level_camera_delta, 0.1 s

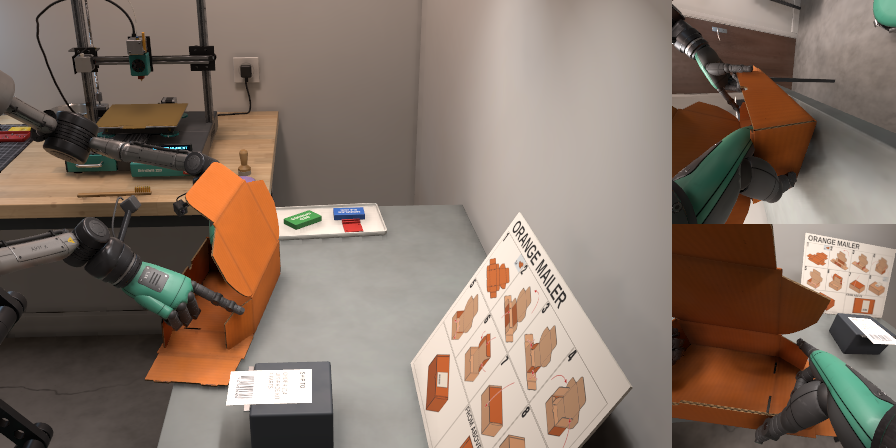R -251 666 1104, 16 88 44, 94 0 -34, 79, tips 22 -4 125, 25 146 94, 6 34 78, -9 31 73, -19 32 69. L -166 687 1329, 70 71 -8, 21 -9 97, 4, tips 18 -36 124, 21 -56 125, 4 -55 123, -12 -54 120, -27 -55 109. Base. Camera 1571, 0 41 91, 100 1 0

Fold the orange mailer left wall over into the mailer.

R502501501500500501499t500501500i500502498m500500500r500500500l501500500 L500519503499502496496t499482493i499508497m500502500r500499501l500500500 B500500500
